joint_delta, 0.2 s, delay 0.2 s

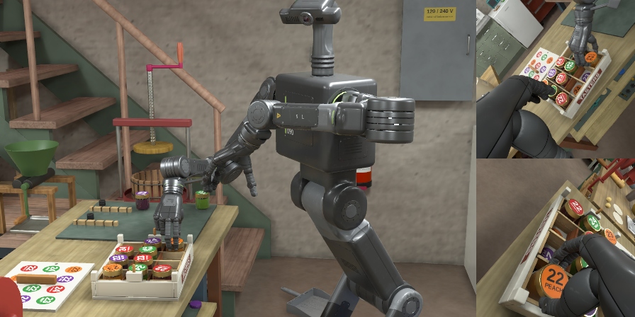R joints 19 35 -31 110 53 -70 -21, 401 -134 69, 1 -1 -100, 53 85 0, 44, tips 15 16 124, 24 75 125, 6 76 125, -10 43 56, -22 42 50. L joints 109 65 -104 133 89 -51 15, 346 149 292, 0 0 -100, -57 82 0, 96, tips 15 12 123, 21 -106 124, 4 -106 125, -13 -107 122, -28 -104 102. Torso joints 375. Base. Camera 1010 1564 740, -42 -88 -23, -90 44 -2

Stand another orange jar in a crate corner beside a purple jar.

R513505505517508479515507t500496500i500504500m500504500r500500500l501499501 B500500500
